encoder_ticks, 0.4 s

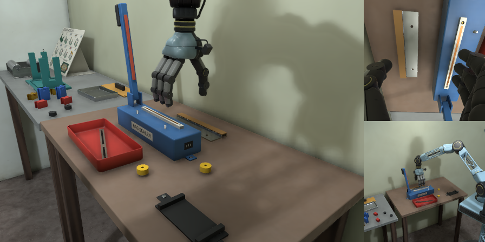R joints 21 56 48 80 -44 64 -130, 842 86 129, -1 0 -100, -96 29 1, 126, tips 0 -78 177, 30 74 178, 0 72 178, -30 74 178. Torso joints 531. Camera 171 -388 355, 76 54 -36, 58 -81 1
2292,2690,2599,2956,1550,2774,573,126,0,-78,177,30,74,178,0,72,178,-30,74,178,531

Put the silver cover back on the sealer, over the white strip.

2254,2770,2580,2821,1534,2801,528,100,0,-67,176,30,56,178,0,54,178,-30,56,178,531
